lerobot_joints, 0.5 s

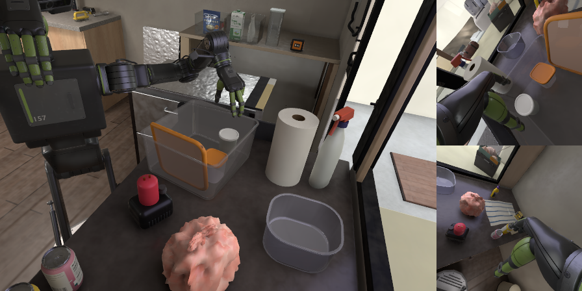R joints 149 10 -89 82 -69 97 -106, 359 36 444, 0 0 -100, 100 0 0, 96, tips 15 -12 123, 21 106 124, 4 106 125, -13 107 122, -28 104 102. L joints 114 118 -74 118 90 -93 8, 246 537 213, -1 2 -100, -98 -19 0, 96, tips 15 12 123, 24 -100 126, 6 -106 125, -10 -40 66, -21 -39 60. Torso joints 446. Camera 999 99 676, -71 39 -59, 44 90 7
{"right_j1.pos": 149.0, "right_j2.pos": 10.1, "right_j3.pos": -89.1, "right_j4.pos": 82.5, "right_j5.pos": -69.0, "right_j6.pos": 97.3, "right_j7.pos": -106.0, "right_grip.pos": 100, "right_thumb_x.pos": 14.9, "right_thumb_y.pos": -12.0, "right_thumb_z.pos": 123.1, "right_index_x.pos": 21.1, "right_index_y.pos": 105.6, "right_index_z.pos": 124.2, "right_middle_x.pos": 3.9, "right_middle_y.pos": 106.3, "right_middle_z.pos": 125.3, "right_ring_x.pos": -12.6, "right_ring_y.pos": 106.7, "right_ring_z.pos": 121.6, "right_little_x.pos": -28.2, "right_little_y.pos": 104.3, "right_little_z.pos": 102.2, "left_j1.pos": 114.5, "left_j2.pos": 118.4, "left_j3.pos": -73.6, "left_j4.pos": 117.6, "left_j5.pos": 90.4, "left_j6.pos": -92.8, "left_j7.pos": 7.9, "left_grip.pos": 100, "left_thumb_x.pos": 15.3, "left_thumb_y.pos": 11.5, "left_thumb_z.pos": 123.2, "left_index_x.pos": 23.5, "left_index_y.pos": -99.8, "left_index_z.pos": 126.2, "left_middle_x.pos": 6.3, "left_middle_y.pos": -106.2, "left_middle_z.pos": 125.4, "left_ring_x.pos": -9.7, "left_ring_y.pos": -40.1, "left_ring_z.pos": 66.1, "left_little_x.pos": -21.4, "left_little_y.pos": -39.4, "left_little_z.pos": 59.6, "t1.pos": 445.9}

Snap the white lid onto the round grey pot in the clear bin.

{"right_j1.pos": 149.0, "right_j2.pos": 10.2, "right_j3.pos": -89.1, "right_j4.pos": 82.5, "right_j5.pos": -69.0, "right_j6.pos": 97.3, "right_j7.pos": -106.0, "right_grip.pos": 100, "right_thumb_x.pos": 14.9, "right_thumb_y.pos": -12.0, "right_thumb_z.pos": 123.1, "right_index_x.pos": 21.1, "right_index_y.pos": 105.6, "right_index_z.pos": 124.3, "right_middle_x.pos": 3.9, "right_middle_y.pos": 106.3, "right_middle_z.pos": 125.3, "right_ring_x.pos": -12.6, "right_ring_y.pos": 106.7, "right_ring_z.pos": 121.6, "right_little_x.pos": -28.2, "right_little_y.pos": 104.3, "right_little_z.pos": 102.2, "left_j1.pos": 114.5, "left_j2.pos": 118.2, "left_j3.pos": -71.8, "left_j4.pos": 118.1, "left_j5.pos": 91.2, "left_j6.pos": -94.3, "left_j7.pos": 8.6, "left_grip.pos": 100, "left_thumb_x.pos": 15.4, "left_thumb_y.pos": 12.5, "left_thumb_z.pos": 123.3, "left_index_x.pos": 23.8, "left_index_y.pos": -105.4, "left_index_z.pos": 123.8, "left_middle_x.pos": 6.3, "left_middle_y.pos": -106.7, "left_middle_z.pos": 125.3, "left_ring_x.pos": -9.7, "left_ring_y.pos": -40.1, "left_ring_z.pos": 66.2, "left_little_x.pos": -21.1, "left_little_y.pos": -39.4, "left_little_z.pos": 59.1, "t1.pos": 445.9}
